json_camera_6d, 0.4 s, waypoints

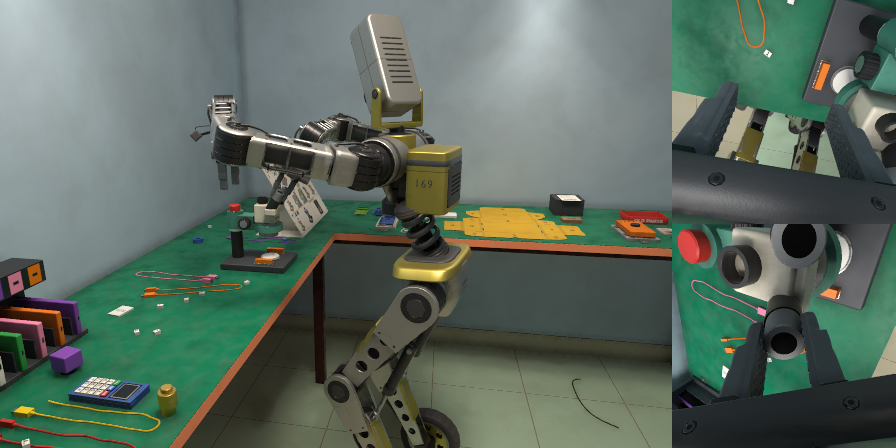R -172 -89 1498, -50 80 33, 86 42 28, 27. L -298 -116 1395, 2 97 26, 20 -26 95, 70. Base. Camera 540, -1 -97 -26
{"right": {"position": [-0.172, -0.089, 1.498], "rotation": [-0.090, -0.424, 0.901, 0.862, 0.421, 0.284], "gripper": 0.027}, "left": {"position": [-0.298, -0.116, 1.395], "rotation": [-0.980, -0.035, 0.194, 0.196, -0.257, 0.946], "gripper": 0.070}, "base": [0.000, 0.000, 0.000]}

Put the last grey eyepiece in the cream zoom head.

{"right": {"position": [-0.172, -0.089, 1.498], "rotation": [-0.090, -0.424, 0.901, 0.862, 0.421, 0.284], "gripper": 0.041}, "left": {"position": [-0.299, -0.116, 1.395], "rotation": [-0.980, -0.034, 0.194, 0.196, -0.257, 0.946], "gripper": 0.070}, "base": [0.000, 0.000, 0.000]}
